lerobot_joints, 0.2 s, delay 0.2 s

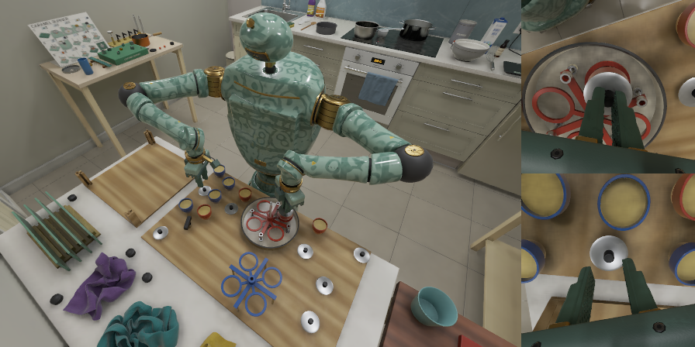R joints 105 39 -104 127 -121 94 -43, 380 -138 79, 0 0 -100, 98 21 0, 31. L joints 113 54 -111 136 116 -92 70, 355 206 94, 0 -1 -100, 61 79 0, 10. Torso joints 297. Base. Camera 808 335 773, -60 -31 -74, -46 89 0
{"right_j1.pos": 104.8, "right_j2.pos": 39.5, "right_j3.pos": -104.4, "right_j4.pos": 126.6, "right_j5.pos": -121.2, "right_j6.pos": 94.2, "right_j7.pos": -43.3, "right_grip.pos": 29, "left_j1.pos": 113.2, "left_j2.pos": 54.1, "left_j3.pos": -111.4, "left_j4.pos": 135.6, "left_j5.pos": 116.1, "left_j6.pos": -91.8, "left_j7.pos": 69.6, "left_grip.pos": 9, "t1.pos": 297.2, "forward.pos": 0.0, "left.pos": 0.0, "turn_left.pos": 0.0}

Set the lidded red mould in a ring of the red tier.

{"right_j1.pos": 104.8, "right_j2.pos": 39.5, "right_j3.pos": -104.4, "right_j4.pos": 126.6, "right_j5.pos": -121.2, "right_j6.pos": 94.2, "right_j7.pos": -43.3, "right_grip.pos": 29, "left_j1.pos": 111.3, "left_j2.pos": 53.9, "left_j3.pos": -111.9, "left_j4.pos": 135.4, "left_j5.pos": 113.5, "left_j6.pos": -90.8, "left_j7.pos": 69.7, "left_grip.pos": 29, "t1.pos": 297.3, "forward.pos": 0.0, "left.pos": 0.1, "turn_left.pos": 0.0}
